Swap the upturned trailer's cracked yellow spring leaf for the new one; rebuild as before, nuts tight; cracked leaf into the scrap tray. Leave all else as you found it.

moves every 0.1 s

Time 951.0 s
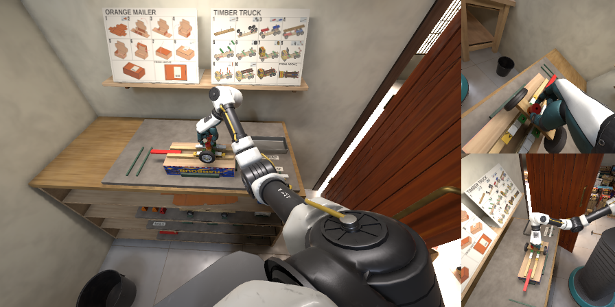C546 R477626385500600500402500481009t515530624i516564625m506545562r490543556l478542551e524604322 E467546

R500492498
R500499498
hold
hold
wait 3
R499497498
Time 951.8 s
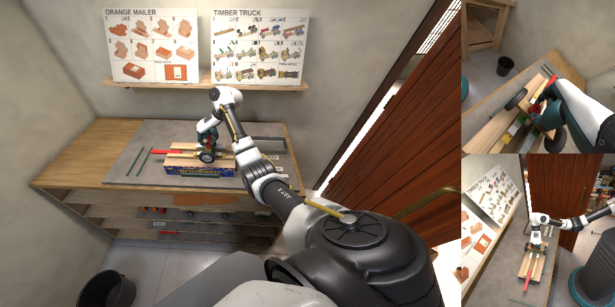C546 R477626385500600500402500482009t515530624i516564625m506545562r490543556l478542551e524604322 E467546

R499498498
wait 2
R499498498500501500500t500507498i501492498
R499498498500505500500t501500500i500500501
R499498499500524500500t500498500i500502500
R500498499500545499500t500497500i500505500
R500498498500558500500
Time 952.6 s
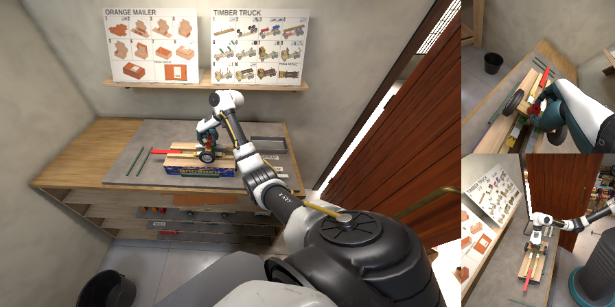C546 R477626385500600500400500502013t514527624i516566626m506545562r490543556l478542551e526610318 E467546

R500498498501560500500
R500499499501559500500t500499500m500500501r500499501l500500501
R500499499500559500500m500499506r500498504l501498503
R500499499500559499500m500500507r500499503l501497504
R501499499500561499500t501499500m500500506r500499506l500499502
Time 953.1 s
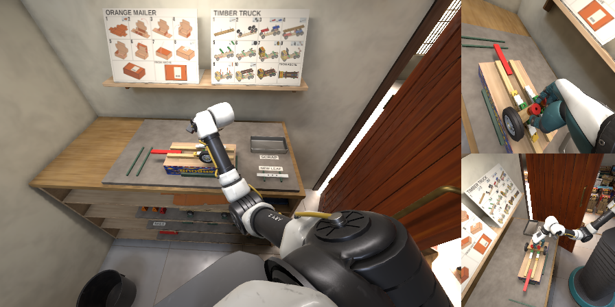C546 R478626386499600500457500590016t514525624i516569626m506544567r490541559l479540554e513620303 E467546

R500499499500561498500i499500500m500500506l501498503
R500498498500561498500m500499504l500500502
R500498498500560498500m500500503r500500502
R500498498500560499500t500505500i500494500m500500502r500499503l500501503
R500498498500561499500
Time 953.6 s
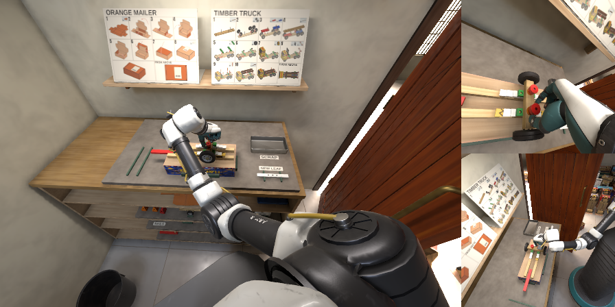C546 R478626386499600500556501583015t515526624i515568626m506543574r490540565l478539557e496612300 E467546

R500498498500556499500i500494499
R500498499500520499500i500496499
R500498499500478500500t502508498i501491497m500500498r500501498l501500499
R500498498500449500500t503515496i502486496m500500497r500500497l501500497
R500497498500441500500t503516495i502485495m500500497r500500497
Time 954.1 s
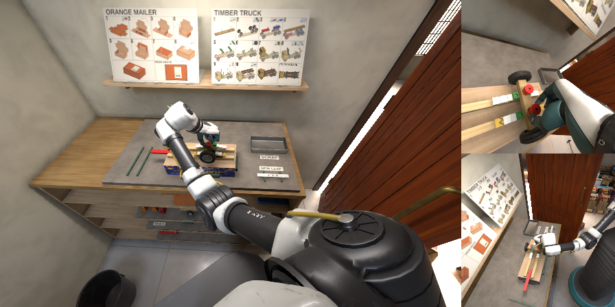C546 R478626386500600499565501576010t516529624i515563625m506543573r490540564l479539558e495610301 E467546

R500497499501439500500t501515495i503485495m500500497r500500497l501500497
R499497499501439500500t499515495m500500497r500500497
R499497499501439500500t498514496m500500497r500500497l500500498
R499497499500439501500i502484495m500500497r500500497l500500498
R499497499500439501500
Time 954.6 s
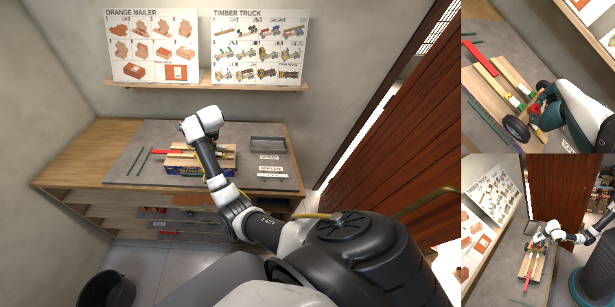C546 R478626386501600500467500595009t516529624i516563625m506544568r490540560l479539554e510620301 E467546

R499496498500441501500m500500497r500501497l500501498
R499497498500440501500
R499497498499440501500m500500497
R500498498499439500500t501515496m500501498r499501499l500501499
R500497498499440501500
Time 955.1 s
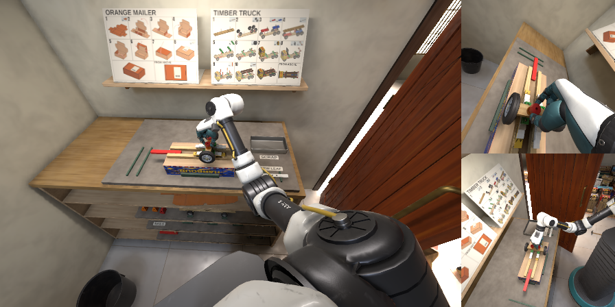C546 R477626386501600500405501532009t515529624i515563625m507544564r490541557l479540552e525612316 E467546

R500497497499455501500
R500496498499478501500m500501499r500502499l500501499
R500497497500494501500t501514496i502486496
Rt500509498i501490498
R500498498500500500500t500506498i501493498
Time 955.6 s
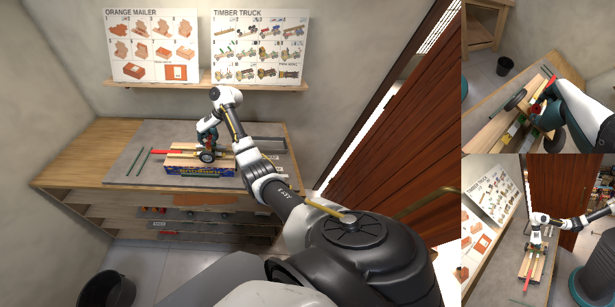C546 R477626385500600500402500482010t515529624i515564626m507545563r490543556l478542551e524605322 E467546

Rt500506499m500500501r500500501l501499501
hold
Rm500499501
R500496499
R500494499
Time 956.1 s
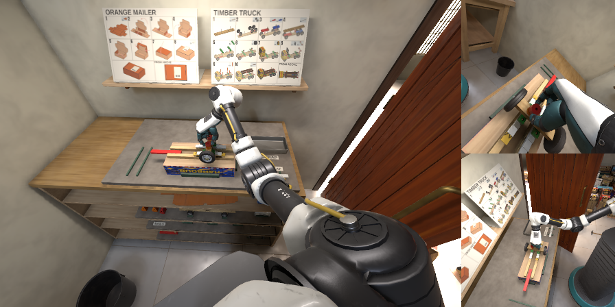C546 R477625385500600500402500482011t514528624i515563625m507545564r490543557l479541552e524604323 E467546

hold
hold
hold
hold
hold
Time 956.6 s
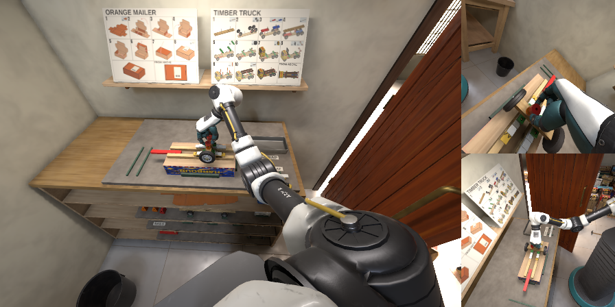C546 R477625386500600500402500482011t514528624i515563625m507544564r490543557l479541552e524604323 E467546

R500499498
hold
hold
hold
R499491498
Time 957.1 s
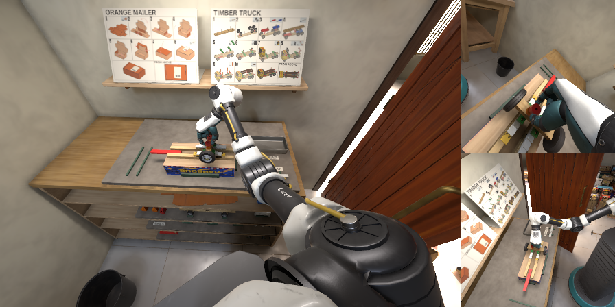C546 R477625385500600500402500482011t514528624i515563625m507544564r490543557l479541552e524604323 E467546

R501483498
R508477495500502500500
R518479492500505500500
R530486488500508500500
R538494485500510500500t501509498m500500501
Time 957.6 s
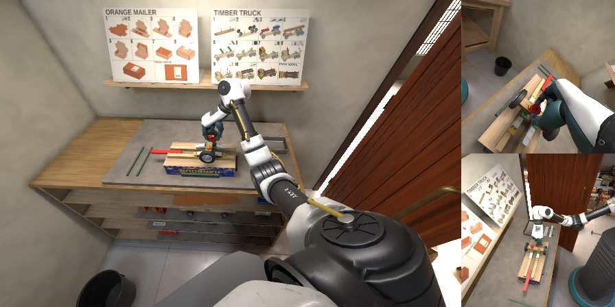C546 R486617382500600500401500489011t514528624i515563625m507544564r490543557l479541552e531605323 E467546

R543502483500511500500
R542509482500511500500t501510497i501491498m500501500
R534521485499509500500t501511497i501489497m500501499r500500499
R522534489499506500500t501509498i501490498
R510545494t500506498i501492498
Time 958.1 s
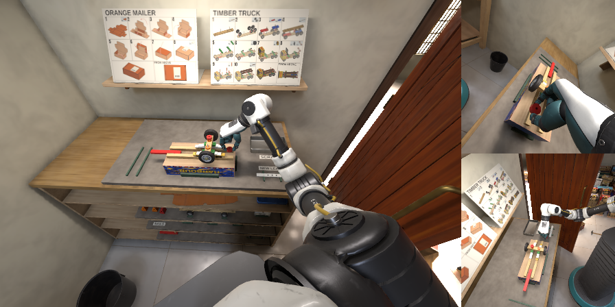C546 R502627376500600500400500504010t515529624i515564626m507545563r490543556l479541551e557611315 E467546

R503549497500501500500
R499544499m500500501r500500501
R499535499i501493498
R500523499
R500514499
